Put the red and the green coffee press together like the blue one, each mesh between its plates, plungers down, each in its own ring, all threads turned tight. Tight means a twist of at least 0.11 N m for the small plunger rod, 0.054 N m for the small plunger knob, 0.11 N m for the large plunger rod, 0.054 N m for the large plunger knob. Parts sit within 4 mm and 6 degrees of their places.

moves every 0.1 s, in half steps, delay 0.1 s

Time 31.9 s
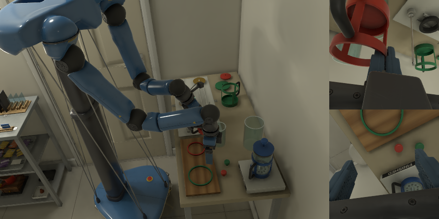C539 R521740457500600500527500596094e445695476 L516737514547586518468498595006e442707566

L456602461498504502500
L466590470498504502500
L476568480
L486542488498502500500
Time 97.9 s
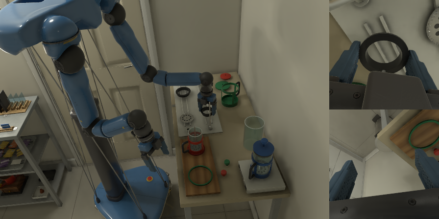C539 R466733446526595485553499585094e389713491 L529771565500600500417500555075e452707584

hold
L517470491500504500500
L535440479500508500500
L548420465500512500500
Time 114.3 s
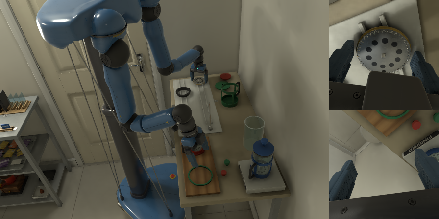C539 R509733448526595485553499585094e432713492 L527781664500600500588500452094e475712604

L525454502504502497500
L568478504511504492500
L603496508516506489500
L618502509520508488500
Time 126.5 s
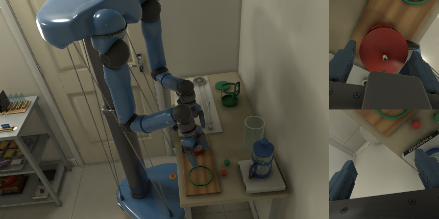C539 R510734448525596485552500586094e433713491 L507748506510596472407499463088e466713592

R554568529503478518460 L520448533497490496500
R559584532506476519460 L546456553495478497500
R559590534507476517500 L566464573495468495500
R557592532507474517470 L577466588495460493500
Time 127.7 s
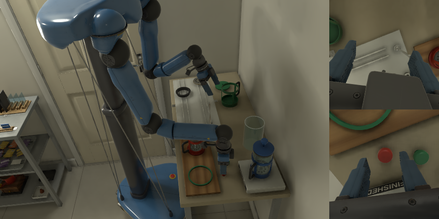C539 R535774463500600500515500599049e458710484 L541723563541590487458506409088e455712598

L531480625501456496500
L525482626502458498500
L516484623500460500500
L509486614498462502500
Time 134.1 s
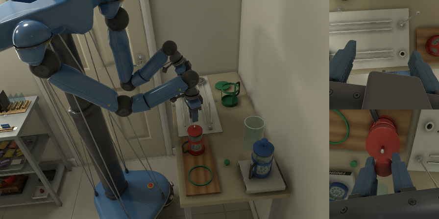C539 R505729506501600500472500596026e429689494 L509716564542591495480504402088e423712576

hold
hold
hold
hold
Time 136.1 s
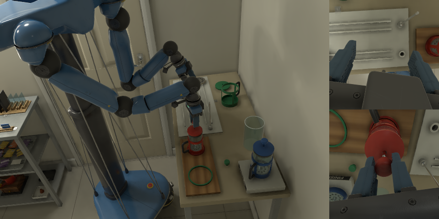C539 R507738505500600500472500596026e429690494 L511717564542591494480503402088e424712575

R500508500
R500512500
R498516501
R498518501
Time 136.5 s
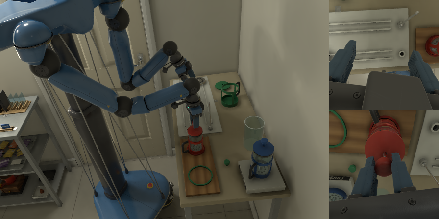C539 R507739505500600500472500596026e429690493 L511717564542591494480503402088e424712575

hold
hold
R500502500
R500488500
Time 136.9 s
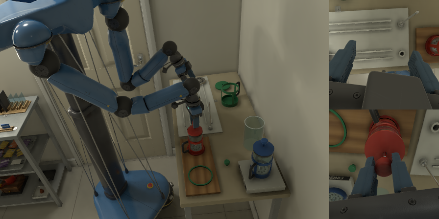C539 R507739505500600500472500596026e429690493 L510717564542591494480503402088e424712575

R500486500
hold
hold
hold
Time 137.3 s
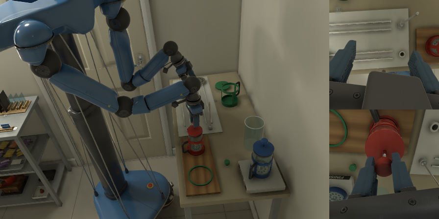C539 R507737505500600500472500596026e429690494 L511717564542591494480503402088e424713575

hold
hold
R500504500
R498508501
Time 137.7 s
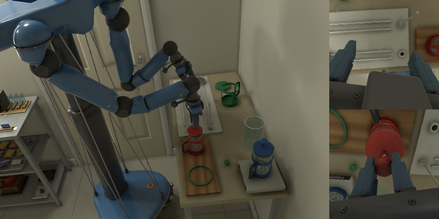C539 R507737505500600500472500596026e429690494 L511717564542591494480503402088e424712575

R497510499
R498508501
R500512500
R500514500
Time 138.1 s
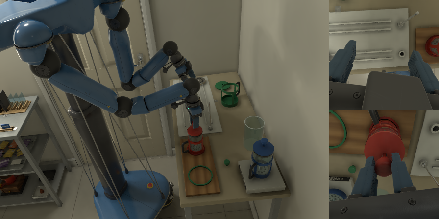C539 R507740505500600500472500596026e429690494 L511717564542591494480503402088e424712575

R500510500
hold
hold
hold
R499506498500546500500
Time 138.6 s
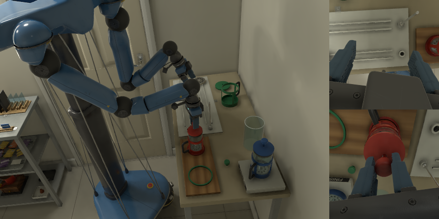C539 R507740505500600500472500596026e429690494 L511717564542591494480503402088e424712575

R499506498500594500500
R500506500500612500500
R500506500500614500500
R500506500500614500500
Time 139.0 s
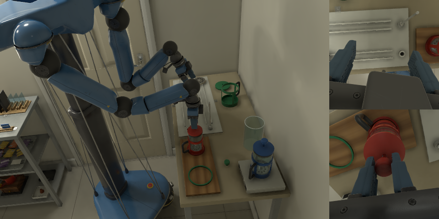C539 R507740505500600500538500593026e429690494 L511717564542591494480503402088e424712575

R500506500500614500500
R500506500500614500500
R498506501500616500500
R498506501500616500500
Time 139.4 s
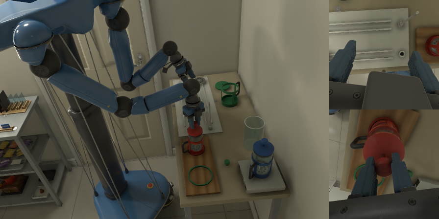C539 R507740506500600500595500532026e429690494 L511717564542591494480503402088e424712575

R499506498500614500500
R499506498500614500500
R498506501500614500500
R498506501500614500500
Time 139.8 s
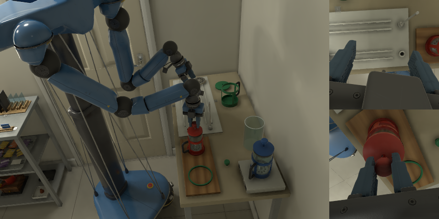C539 R507740506500600500586500448026e429690494 L511717564542591494480503402088e424712575

R498506501500606500510
R500506500500566500500
R500506500500524500500
hold
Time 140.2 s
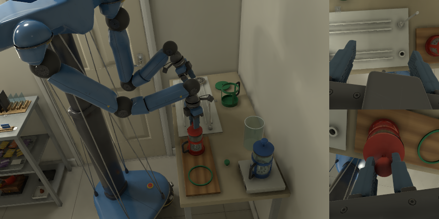C539 R507741506500600500540500409036e429690494 L511717564542591494480503402088e424713575

R500500500500492500500
R500498500500452500500
R498498501500410500500
R498498501500392500500
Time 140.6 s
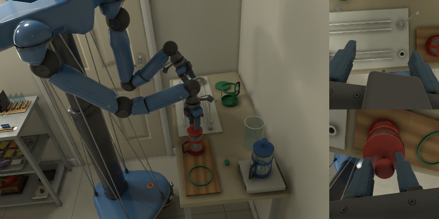C539 R507741506500600500561500421036e429691494 L511717564542591494480503402088e424713575

R500500500500388500500
R502500499500386500500
R499498498501386502500
R499498498501386502500
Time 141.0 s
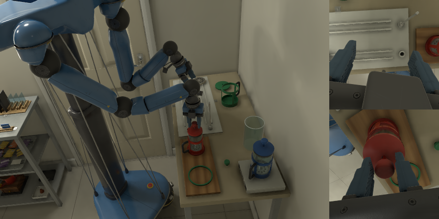C539 R507741506500600499600500495036e429691494 L511717564542591494480503402088e424712575

R500498500500386500500
R500500500500388500500
R498500501500388500500
R500498500500386500500
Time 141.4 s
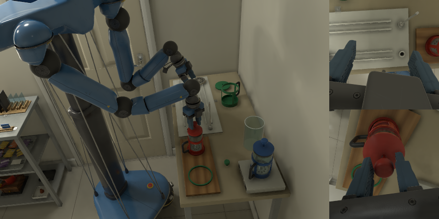C539 R507741505500600500576500565036e429691494 L511717564542591494480503402088e424712575

R500498500500386500500
R500498500501388502500
R500500500501388502500
R500500500500386500500
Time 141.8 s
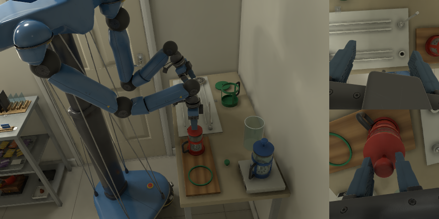C539 R507740506500600500489500599036e429690493 L511717564542591494480503402088e424712575

R498498501500386500500
R498498501500386500500
R500498500500386500500
R500500500500388500500
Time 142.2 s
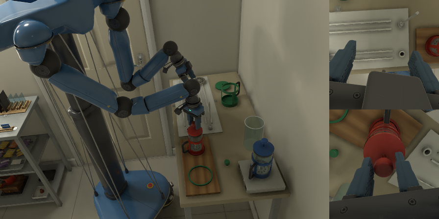C539 R507740506500600500417500556036e429690494 L511717564542591494480503402088e424712575

R500500500500388500500
R500498500500386500500
R500498500500394500464
R500500500500434500500
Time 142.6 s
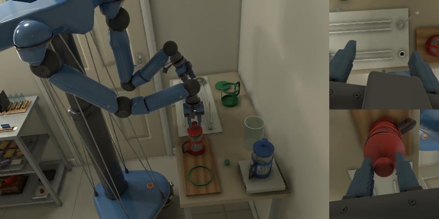C539 R507740506500600500404500474036e429690494 L511717564542591494480503402088e424712575

R500500500500478500500
hold
hold
hold
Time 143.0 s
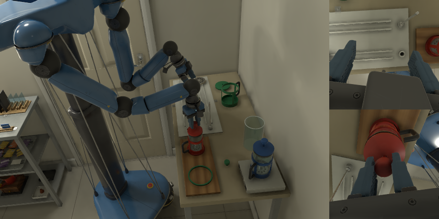C539 R507740506500600500410500456026e429690494 L511717564542591494480503402088e424712575

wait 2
R498502501500548500500
R498504501500596500500
R500506500500612500500
R499506498500614500500
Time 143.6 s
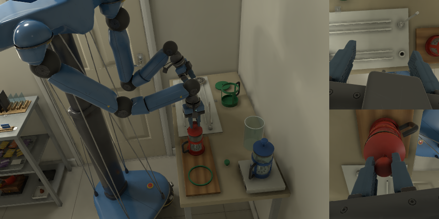C539 R507740506500600500400500501026e429690494 L511717564542591494480503402088e424712575

R499504498500614500500
R500506500500614500500
R500506500500614500500
R498506501500614500500
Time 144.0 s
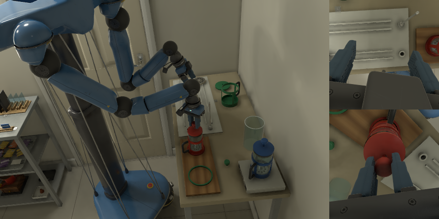C539 R507740506500600500436500577026e429690494 L511717564542591494480503402088e424712575

R497506499500614500500
R499504498500614500500
R500506500500612500500
R500506500500612500500
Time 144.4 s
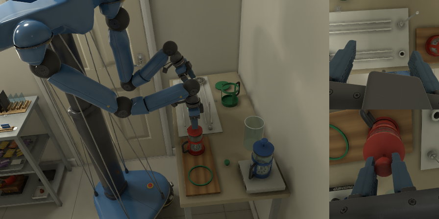C539 R507740506500600500506500600026e429691494 L511717564542591494480503402088e424712575

R497506499500614500500
R497506499500614500500
R498506501500614500500
R500506500501614502500
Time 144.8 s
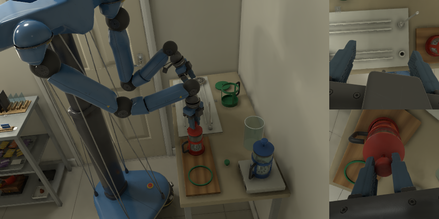C539 R507740506500600500586500551026e428691494 L511717564542591494480503402088e424712575

R500506500501614502500
R498506501500614500500
R498506501500614500500
R498506501500614500500
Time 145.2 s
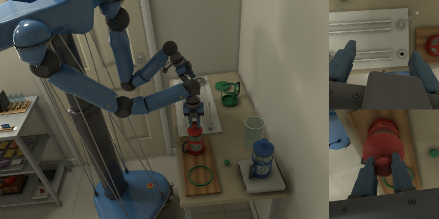C539 R507740506500600500595500468026e429690494 L511717564542591494480503402088e424712575

R500506500500614500500
R500506500500606500510
R499506498500566500500
R497506499500522500500
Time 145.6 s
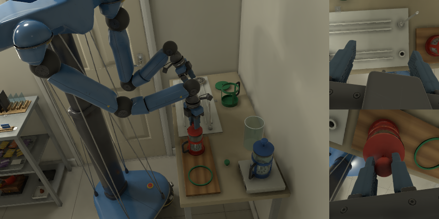C539 R507741506500600500543500410026e429690494 L511717564542591494480503402088e424712575

hold
R501500502500500500500
hold
R500498500500492500500
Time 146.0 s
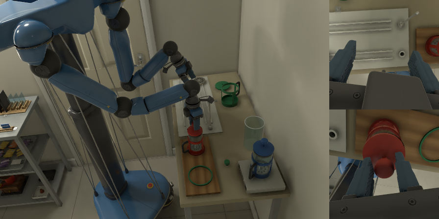C539 R507741506500600500539500408036e428691494 L511717564542591494480503402088e424713575

R499500498500452500500
R500500500500410500500
R500498500500390500500
R500498500500386500500
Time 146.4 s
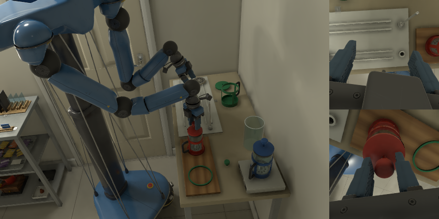C539 R507741506500600500577500436036e428691494 L511717564542591494480503402088e424712575

R500500500500388500500
R500500500501388502500
R498498501501386502500
R500498500500386500500
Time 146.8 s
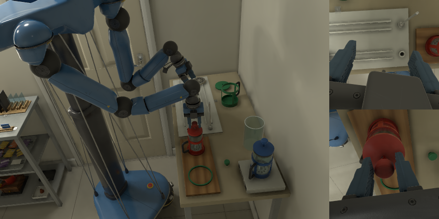C539 R507741506499600500599501517036e429690494 L511717564542591494480503402088e424712575

R500500500500388500500
R500498500500388500500
R500498500500386500500
R499500498500386500500
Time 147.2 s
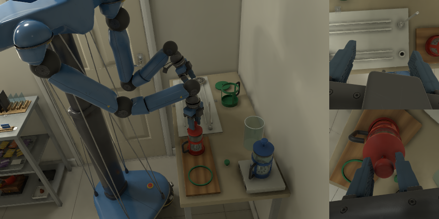C539 R507741506500600500551500586036e429690494 L511717564542591494480503402088e424712575

R497500499500388500500
R500498500500388500500
R500498500501386502500
R500498500501386502500
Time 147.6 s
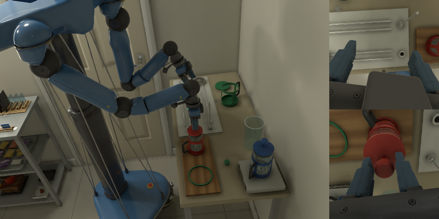C539 R507741506500600500468500595036e429690493 L511717564542591494480503402088e424712575

R500498500500386500500
R500500500500386500500
R498500501500388500500
R498498501500388500500
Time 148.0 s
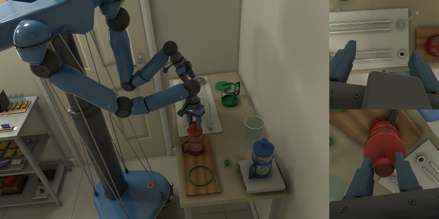C539 R507741505499600500407499536036e429690494 L511717564542591494480503402088e424712575

R500498500500386500500
R500498500500394500464
R500500500500436500500
R500500500500478500500
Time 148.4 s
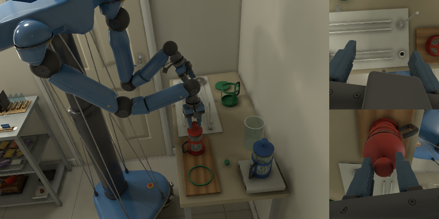C539 R507740506500600500408499460035e429690494 L511717564542591494480503402088e424712575

R500500500
hold
hold
R500502500500548500500
R500506500500596500500
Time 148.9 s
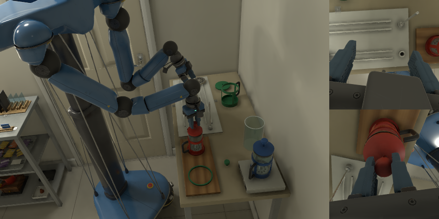C539 R507740506499600500408499460026e429690494 L511717564542591494480503402088e424712575

R500506500500612500500
R500506500499614498500
R499506498499614498500
R499506498500614500500
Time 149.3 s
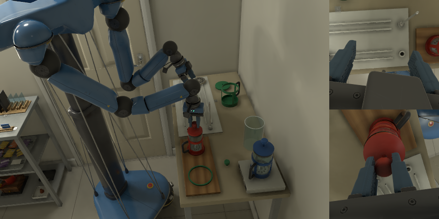C539 R507741506500600500410500543026e429690494 L511717564542591494480503402088e424712575

R499506498500614500500
R500506500500614500500
R499506498498614501500
R499506498498614501500
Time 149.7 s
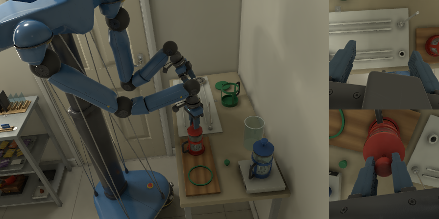C539 R507741506500600500474499596026e429690493 L511717564542591494480503402088e424712575

R499506498498614501500
R497506499498614501500
R497506499498614501500
R497506499498614501500
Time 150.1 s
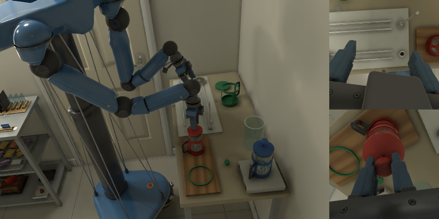C539 R507741506500600500557500582026e429690493 L511717564542591494480503402088e424712575

R497506499498614501500
R497506499500614500500
R497506499501614502500
R497506499501614502500
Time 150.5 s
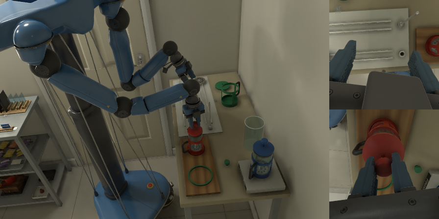C539 R507741506501600500599499510026e428691493 L511717564542591494480503402088e424712575

R498506501499614503500
R498506501499614503500
R498506501501614502500
R497506499500606500510
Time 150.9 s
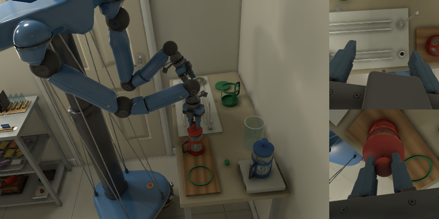C539 R507741506500600500572500431026e429690494 L511717564542591494480503402088e424712575

R497506499501566502500
R498506501501524502500
hold
hold
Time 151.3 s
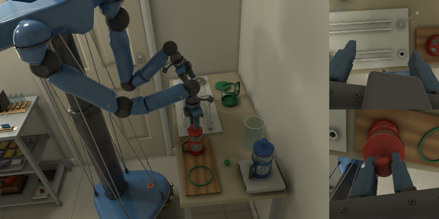C539 R507741506500600500539500408033e429691494 L511717564542591494480503402088e424713575

hold
R499498498500492500500
R499498498500452500500
R500498500500408500500
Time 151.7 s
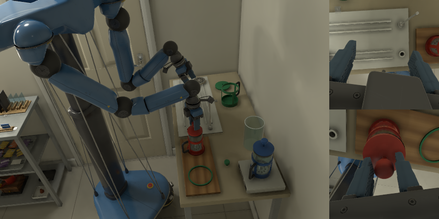C539 R507741506500600500546500411036e429691493 L511717564542591494480503402088e424713575

R500498500500390500500
R500498500500388500500
R500500500500386500500
R500500500500386500500
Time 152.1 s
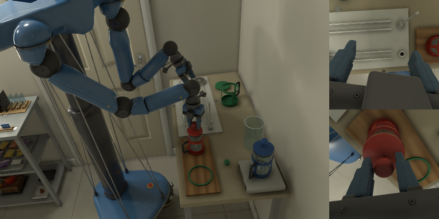C539 R507741505500600500597500474036e428691494 L511717564542591494480503402088e424712575

R498500501501388502500
R498498501501388502500
R500498500500386500500
R500498500502386499500
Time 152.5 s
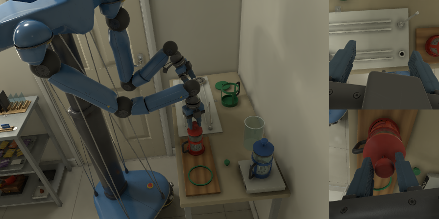C539 R507741506500600500583501556036e429691494 L511717564542591494480503402088e424712575

R500500500500388500500
R500500500500388500500
R500498500500386500500
R500498500500386500500
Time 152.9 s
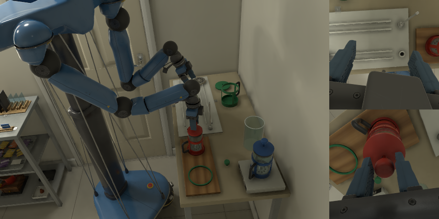C539 R507741506500600500511500599036e428691493 L511717564542591494480503402088e424712575

R500498500500386500500
R500498500500388500500
R500498500500388500500
R500500500500386500500
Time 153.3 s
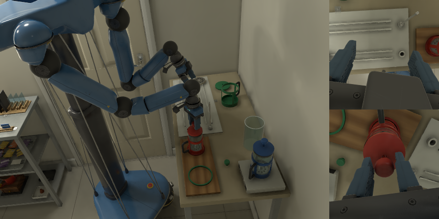C539 R507741506500600500431500573036e429691493 L511717564542591494480503402088e424712575

R498500501500386500500
R498498501500388500500
R500498500500388500500
R500500500500394500464
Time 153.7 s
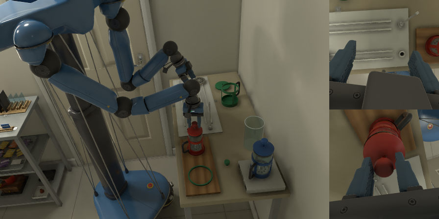C539 R507741506500600500400500495036e429690494 L511717564542591494480503402088e424712575

R500500500500434500500
R500500500500478500500
hold
hold
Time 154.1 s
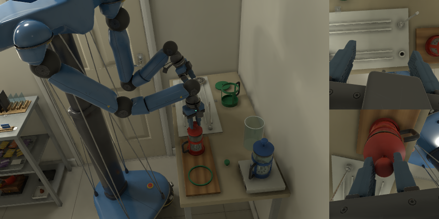C539 R507741506500600500410500456027e429690494 L511717564542591494480503402088e424712575

hold
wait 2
R500502500500548500500
R500506500500596500500
R499506498500612500500
